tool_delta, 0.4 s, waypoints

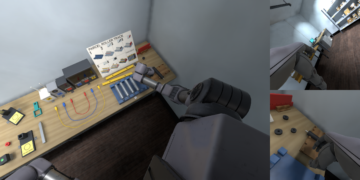R 110 833 486, -5 100 -5, 83 7 56, 37, tips 15 21 124, 23 73 125, 5 73 125, -11 40 66, -27 38 59. L -487 627 -348, 4 89 -45, 36 41 84, 96, tips 15 12 123, 26 -105 124, 5 -106 125, -16 -106 122, -40 -102 103. Base. Head -60 68. Camera 924, 0 93 38, 100 0 0

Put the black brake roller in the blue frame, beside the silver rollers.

R490637510465502494501t500500500i500499500m500500500r500500499l500500500 L500500500t500500500
